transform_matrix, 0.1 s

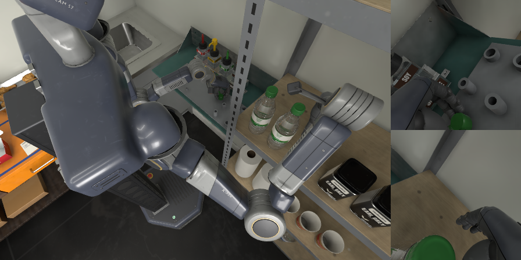R 493 -357 1230, 0 0 -100, 94 34 0, 96, tips 15 -12 123, 21 106 124, 4 106 125, -13 107 122, -28 104 102. L 494 57 936, 0 0 -100, -95 30 0, 21, tips 16 -27 125, 24 -63 125, 6 -62 126, -9 -40 60, -21 -40 54. Base. Camera 59 -432 1744, 23 43 -87, 82 -57 -7
right matrix: -0.337 0.942 -0.004 0.493 0.942 0.337 0.000 -0.357 0.001 -0.004 -1.000 1.230; gripper: 0.096; thumb: 0.015 -0.012 0.123; index: 0.021 0.106 0.124; middle: 0.004 0.106 0.125; ring: -0.013 0.107 0.122; little: -0.028 0.104 0.102
left matrix: -0.304 -0.953 -0.003 0.494 -0.953 0.304 0.003 0.057 -0.002 0.004 -1.000 0.936; gripper: 0.021; thumb: 0.016 -0.027 0.125; index: 0.024 -0.063 0.125; middle: 0.006 -0.062 0.126; ring: -0.009 -0.040 0.060; little: -0.021 -0.040 0.054
base: 0.000 0.000 0.000

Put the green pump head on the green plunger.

left matrix: -0.287 -0.958 0.004 0.495 -0.958 0.287 0.003 0.057 -0.004 -0.003 -1.000 0.947; gripper: 0.006; thumb: 0.017 -0.043 0.120; index: 0.023 -0.056 0.124; middle: 0.006 -0.054 0.122; ring: -0.010 -0.041 0.058; little: -0.021 -0.041 0.052
